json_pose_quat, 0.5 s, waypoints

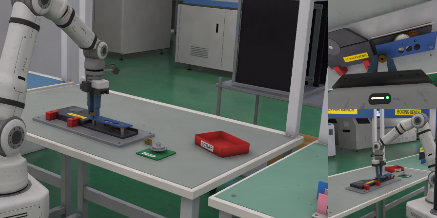R 469 201 74, -1 0 -100, 13 -99 0, 23. Camera -448 -1467 592, 57 78 -25, 81 -58 5
{"arm": {"position": [0.469, 0.201, 0.074], "rotation": [0.000, -0.998, -0.068, 0.006], "gripper": 0.023}}

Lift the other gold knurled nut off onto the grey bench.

{"arm": {"position": [0.489, 0.230, 0.092], "rotation": [0.000, -1.000, -0.006, 0.006], "gripper": 0.012}}
